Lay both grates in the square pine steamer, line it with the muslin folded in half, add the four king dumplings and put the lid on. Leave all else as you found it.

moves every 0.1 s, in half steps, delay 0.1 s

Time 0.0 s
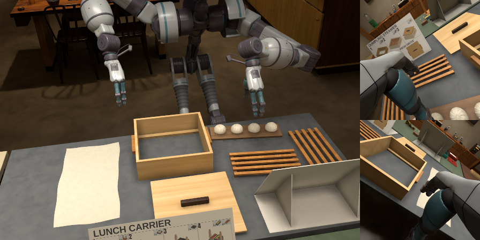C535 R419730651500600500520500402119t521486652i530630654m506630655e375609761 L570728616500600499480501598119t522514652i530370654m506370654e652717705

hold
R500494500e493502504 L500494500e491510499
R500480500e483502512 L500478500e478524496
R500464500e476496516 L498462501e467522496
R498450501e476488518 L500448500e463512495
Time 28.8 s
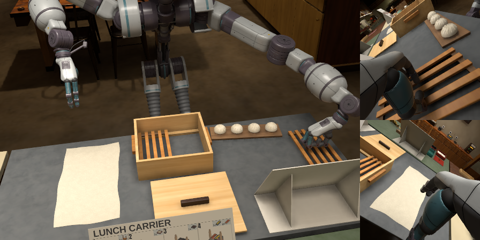C535 R374710619500600499520500402119t521486652i530630654m506630655e318604734 L640773592498600500599502515009t524463633i526421634m509446593e613694682

Lt500497499i500502500m500500496
Li501503500
L502508502t501495498i501505499m500500496
Lt501495498m500500496
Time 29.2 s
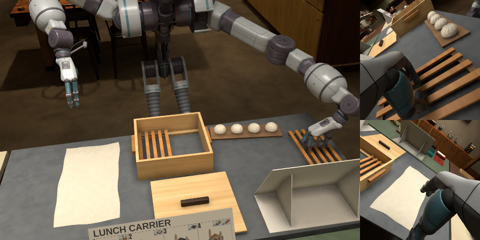C535 R374710619500600500520500402119t521486652i530630654m506630655e318604734 L640773592498600500599502515007t524461633i527423634m509446590e613694682

Lt501494498i500504499m500500496
Lt501494499i500503500m500500496
Li500503500m500500496
Lt501495499m500500496
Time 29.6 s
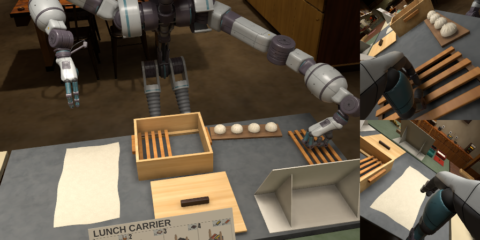C535 R374710619500600500520500402119t521486652i530630654m506630655e318604734 L641774592499600500599501515002t524459632i527427633m509446585e613694682

Lt501494498i500504499m500500496
Lt501493498m500500497
L500502500m500499497
Li501504499
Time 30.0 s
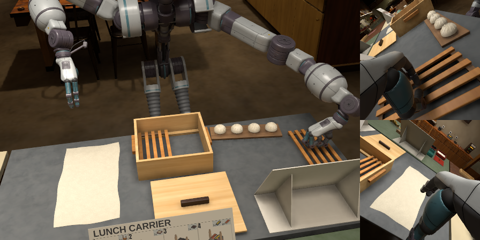C535 R374710619500600500520500402119t521486652i530630654m506630655e318604734 L641773592498600500599502516002t524459632i527427634m509445580e613694682

hold
hold
hold
L500484500t501492497i501505498
L500462500t501491496i501506497
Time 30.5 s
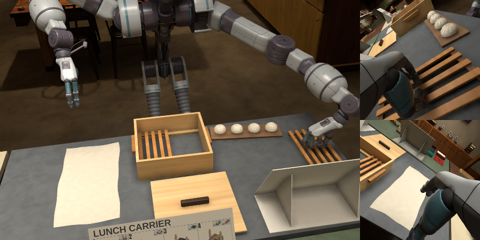C535 R374710619500600500520500402119t521486652i530630654m506630655e318604734 L641773592498600500599502516001t524458633i527428634m509445579e613694682

L500436500t501492497i501506498
L500418500i500504499
L500420500t499503504i499498504m500501514
L500458500t499500503i499501503
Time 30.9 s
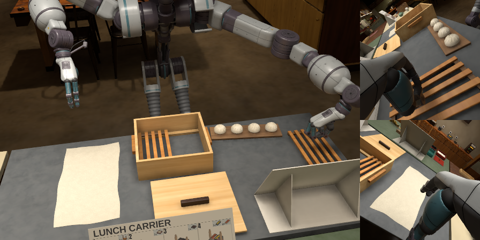C535 R374710619500600500520500402119t521486652i530630654m506630655e318604734 L641759592499600500599501515000t525450630i528433632m509445579e618689687

Lt499499503
Lt500500501i500500501
L502500500i500500499
L500498500t500504500i499496500
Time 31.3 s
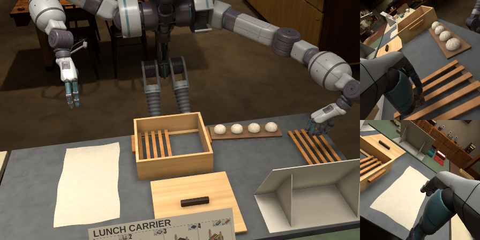C535 R374710619500600500520500402119t521486652i530630654m506630655e318604734 L641756592498600500599502515000t524451634i527433636m509446592e619687688

Lt500509501i499491500
Lt500511500i499489500
Li499492500
hold
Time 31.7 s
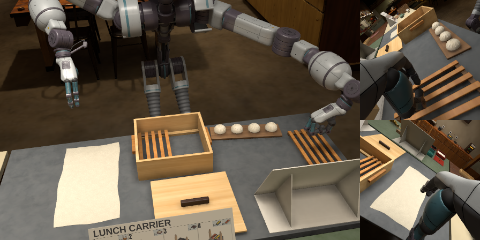C535 R374710619500600500520500402119t521486652i530630654m506630655e318604734 L641755592498600500599502515005t524460634i527423635m509446593e619687688

hold
hold
L500506500
L498522500
L498542500
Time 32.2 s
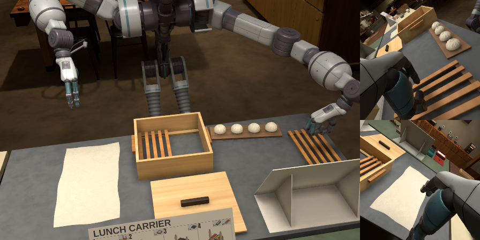C535 R374710619500600500520500402119t521486652i530630654m506630655e318604734 L641756592498600500599502515009t524463634i526421635m509446593e619687688

L498560500
L496566501
L498558500
L500540498
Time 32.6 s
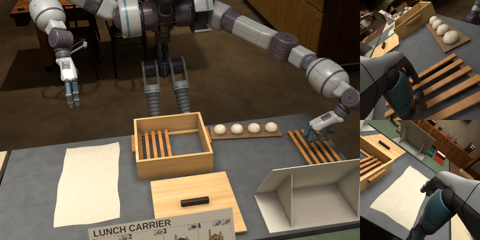C535 R374710619500600500520500402119t521486652i530630654m506630655e318604734 L640768592498600500599502515009t524463634i526421635m509446593e616693685

L500528500
L498518500
L500514502
hold
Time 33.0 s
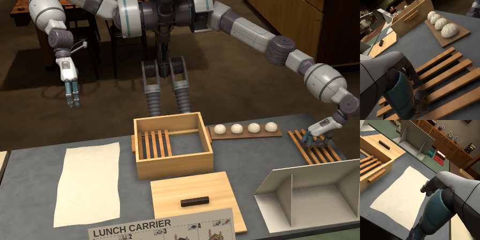C535 R374710619500600500520500402119t521486652i530630654m506630655e318604734 L640773592498600500599502515008t524463633i526422634m509446593e613695682

Li500498501
Li499497502
Lt500496501i500500502
Lt500495501i500503502
hold
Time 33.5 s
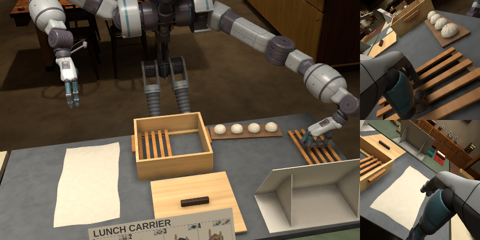C535 R374710619500600500520500402119t521486652i530630654m506630655e318604734 L640773592498600500599502515006t524461633i526422634m509446593e612696682

Lt500501500i500503501
Li500504501
Li500504501
Li500504501
Li501504501
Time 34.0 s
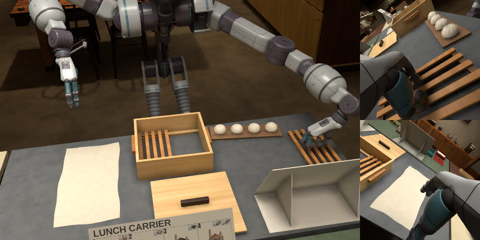C535 R374710619500600500520500402119t521486652i530630654m506630655e318604734 L639773591498600500599502515006t524462634i527425635m509446593e612696682

Li501504501
Li500504501
Li500504500
Lt500499500i500501499
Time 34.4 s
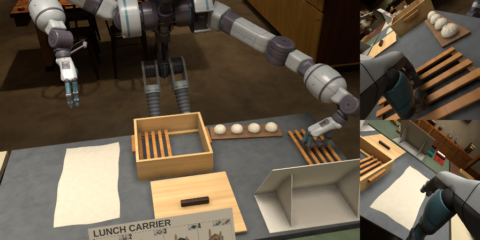C535 R374710619500600500520500402119t521486652i530630654m506630655e318604734 L640773592498600500599502515003t524461633i528429635m509446593e612696682

Lt501496499i501503498m500500497
Lt501493498i501505497m500501496
Lt501493498i501506497
Lt501493498i501507497m500500496
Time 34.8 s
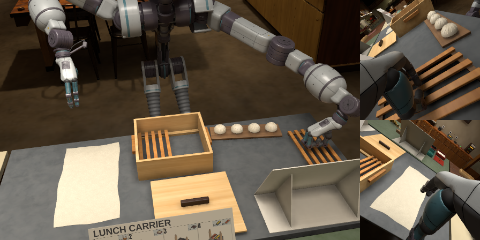C535 R374710619500600500520500402119t521486652i530630654m506630655e318604734 L640773592498600500599502515002t524460633i527429635m509446590e613696682

Lm500500496
Lm500500496
Lm500500496
L502504500t501491497i501509496m500500496
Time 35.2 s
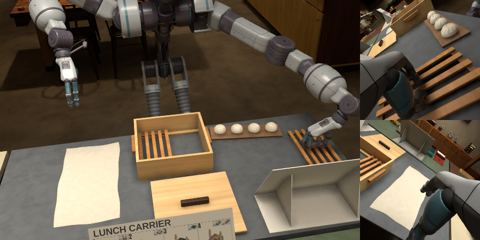C535 R374710619500600499520499402119t521486652i530630654m506630655e318604734 L640773592498600500599502515002t524460633i527429635m509446585e613696682

L502484500m500500496
L502458498t502490496m500500497
L502428500t501489496i502510495m500499497e531460525
L498408500
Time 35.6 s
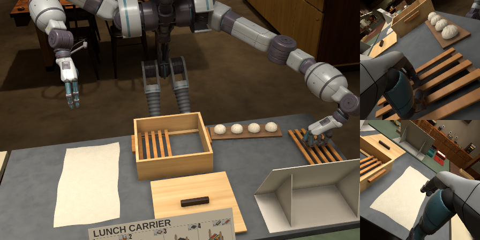C535 R374710619500600500520500402119t521486652i530630654m506630655e318604734 L640770591498600500599502515002t524460633i527430636m509446581e615694684

L498394502
L496392501
L488392500e525452526
L472402501498500500500e530456532
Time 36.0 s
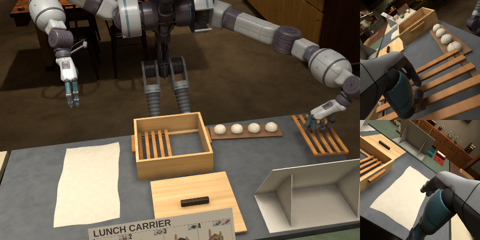C535 R374710619500600500520500402119t521486652i530630654m506630655e318604734 L640748592499600500599501515002t523460634i527430636m509445579e621684690

L440422504e532472545
L412448507496500501500e533490549
L395474505494500501500e528500546
L391492506e521504539
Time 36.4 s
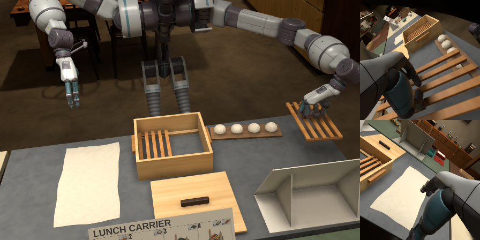C535 R374710619500600500520500402119t521486652i530630654m506630655e318604734 L628732592500600498599501515002t522460634i527430636m509445579e628678699

L390502506496502503500e513508530
L389502504494502501500e510506523
L389500504494500501500e507504517
L388502507494500503500t503489494m500499500e504508510
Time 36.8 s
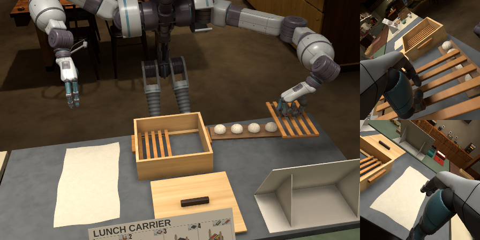C535 R374710619500600500520500402119t521486652i530630654m506630655e318604734 L604731593500600494599500515002t522460634i527430636m509445579e632678706

L388500507494500503500e503504506
L388500507494500501500
L389500504494500501500
L389498504494502501500e492504487
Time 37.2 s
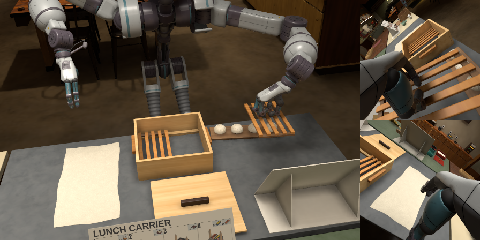C535 R374710619500600500520500402119t521486652i530630654m506630655e319604734 L580731594501600491599501515002t523460634i527430636m509444579e632679707

L389500504494502501500e488502480
L387500505494500501500e488502478
L388502507494500501500e485504472
L390498506494500501500e483502468
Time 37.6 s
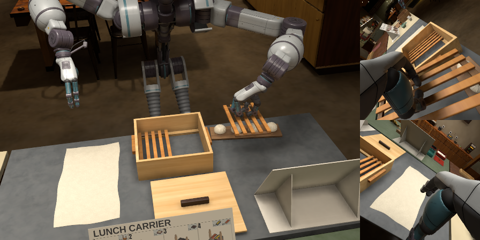C535 R374710619500600500520500402119t521486652i530630654m506630655e318604734 L556731595501599487599501514002t523460634i527430636m509444579e630679703

L390498506494500501500e477502461
L390500506494500501500e475502460
L390500506494502501500e472500456
L390498506494502501500e468500453
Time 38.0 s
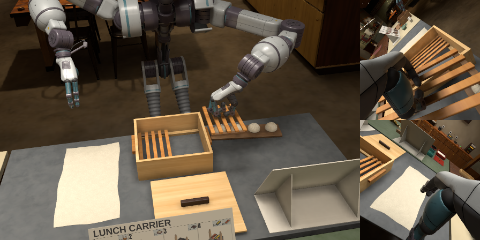C535 R374710619500600500520500402119t521486652i530630654m506630655e318604734 L532731596501598483599501514002t523460634i527430636m509444579e625680695

L390498506494500501500e463500449
L391496506494500501500e461498448
L397500505494500501500e459500448
L410498505e460502454
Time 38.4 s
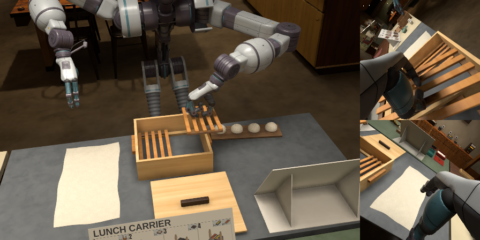C535 R374710619500600500520500402119t521486652i530630654m506630655e318604734 L509730597501598479599501514002t523460634i527430636m509444579e618679684

L432498505496500501500e468498465
L456500503
L480500501
hold
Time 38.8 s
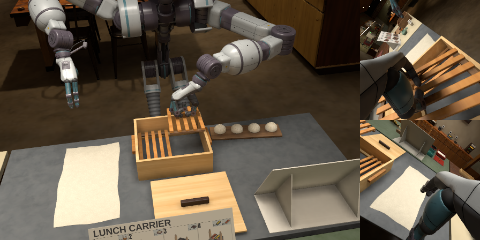C535 R374710619500600500520500402119t521486652i530630654m506630655e318604734 L493730598502597476599501514002t523460634i527430636m509444579e611679676

hold
hold
L496518501500496500500
L494536499502492500500
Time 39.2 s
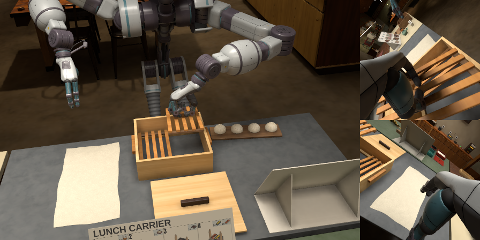C535 R374710619500600500520500402119t521486652i530630654m506630655e318604734 L493730598501597476599502514002t523460634i527430636m509444579e610679676

L498552500
L504556499
L506554501e503522508
L507546503e503518508
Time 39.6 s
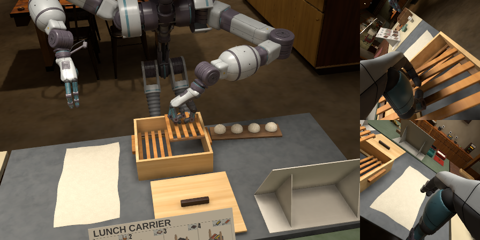C535 R374710619500600500520500402119t521486652i530630654m506630655e318604734 L492740598502597477599502517002t523460634i527430636m509444579e610684676

L504536501e503516506
L504534501e503514506
L504532501
L504530501
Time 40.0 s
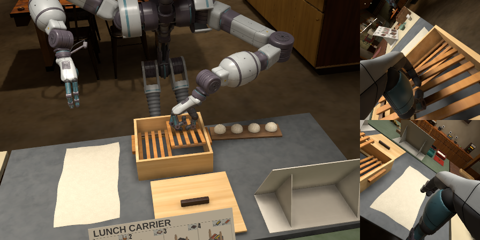C535 R374710619500600500520500402119t521486652i530630654m506630655e318604734 L493749598502597477599502517002t523460634i527430636m509444579e610688677

L504530501502498502500
L506526499504498501500
L506522499506500501500
L506516499510502500500
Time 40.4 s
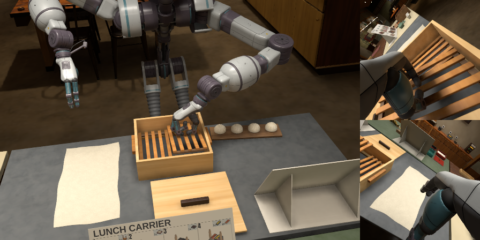C535 R374710619500600500520500402119t521486652i530630654m506630655e318604734 L494756598502598479598502518003t523460634i527430636m509444579e610691678

L506514499512500502500
L504514499511500502500
L504518501511500502500
L504518499512500502500
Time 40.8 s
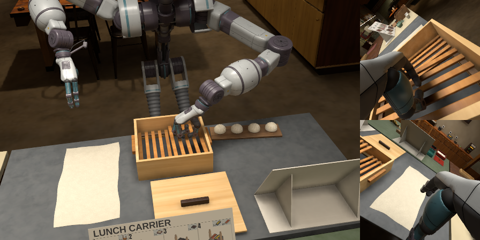C535 R374710619500600500520500402119t521486652i530630654m506630655e318604734 L496760598500599486598502518003t523460634i527430636m509444579e609693677

L504522499512500500500
L502526498512500500500e488506490
L500528498512500502500
L500526498511500502500
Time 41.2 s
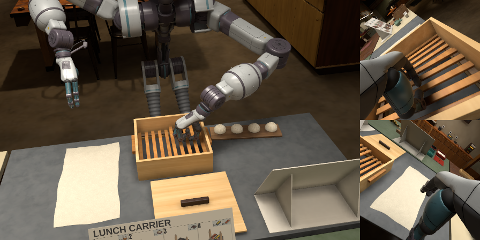C535 R374710619500600500520500402119t521486652i530630654m506630655e318604734 L496765598500600496598501518003t523460634i527430636m509444579e606696676

L500522498
L500518500502500500500
hold
hold
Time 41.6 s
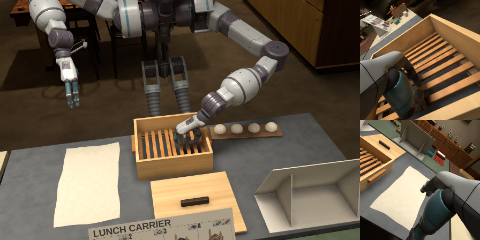C535 R374710619500600500520500402119t521486652i530630654m506630655e318604734 L496770598498600501598501518003t523460634i527430636m509444579e604699675

hold
L500500500t502494498i501505498
Lt500499500i500501500
Lt500501500i500499500
hold
Lt500502500i500498500
Lt500502500i500498500
Lt500504500i499495500
Lt500505500i499495500
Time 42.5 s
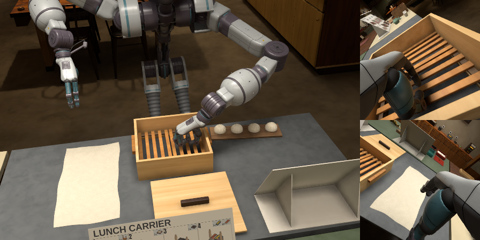C535 R374710619500600500520500402119t521486652i530630654m506630655e318604734 L496770598499600501598501518005t523462634i527428636m509444579e604699675

Li499495500
Lt500504500
L502492500i500497500
L500472500t501498500m500502514
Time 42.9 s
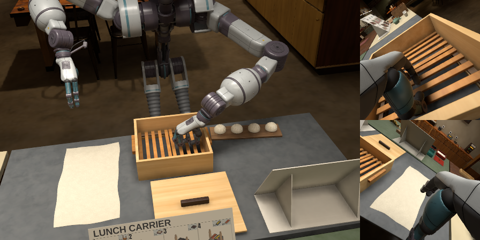C535 R374710619500600500520500402119t521486652i530630654m506630655e318604734 L496770598499600501598501518011t523466633i526424635m509444579e604699675

L500444500t501496500i500499500e508470497
L500420500t501495500i500501500e509456494
L500406500t500500499i500502499e509454494
L500406500t500498498i500505498m500499499e507456495
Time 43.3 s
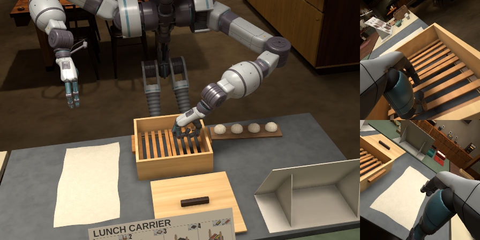C535 R374710619500600500520500402119t521486652i530630654m506630655e318604734 L496756598499600500598501518008t524462633i527422636m509446592e606693674

L500418498t500498500i499500500m500499500e505462495
L500438500t500499500i500501500e501470496
L500464500t500501501i499498501
Lt500500501
